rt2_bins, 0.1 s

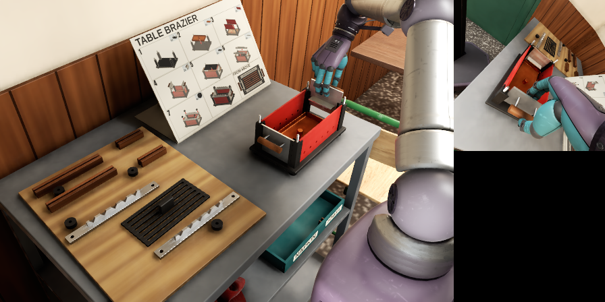R 471 -364 121, 0 -3 -100, -2 100 -3, 35, tips 15 20 124, 24 69 125, 6 70 125, -10 43 56, -22 42 51. Base. Camera -28 526 738, 54 -53 -65, -71 -71 0

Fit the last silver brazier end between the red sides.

0 128 128 123 128 128 128 202 128 128 128 128 128 128 128 128 128 128 128 128 128 128 128 128 128 128
